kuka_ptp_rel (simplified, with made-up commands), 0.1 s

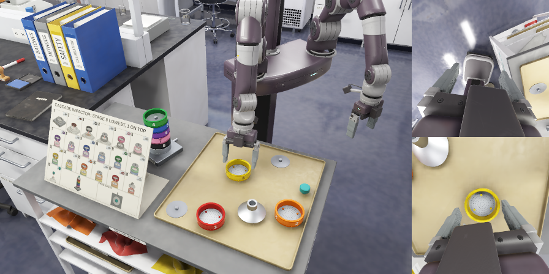R joints 39 6 59 98 -29 4 40, 322 -411 62, 16 -18 -97, -77 -63 -1, 94. L joints -22 32 23 90 0 35 22, 449 35 107, 0 0 -100, 0 -100 0, 94. Torso joints 710. Base. Camera 1050 -918 877, -70 36 -62, 49 87 -4

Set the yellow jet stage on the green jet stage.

R: PTP_REL {A1 0.09, A2 -0.21, A3 3.01, A4 -2.69, A5 -0.97, A6 -0.12, A7 0.88}
